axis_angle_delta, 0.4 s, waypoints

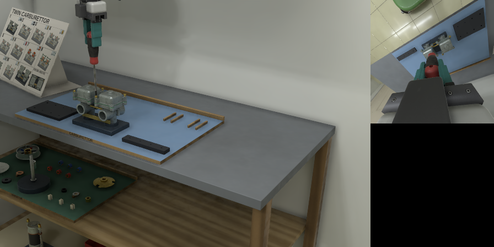R 590 -29 306, 0 0 -100, 32 95 0, 31. Base. Camera -581 -1080 705, 78 48 -39, 53 -85 2

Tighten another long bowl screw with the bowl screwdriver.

position: -0.1 0.0 0.0; rotation: 0.00 0.00 1.00 53.6; gripper: 2.2
base: 0.0 0.0 0.0
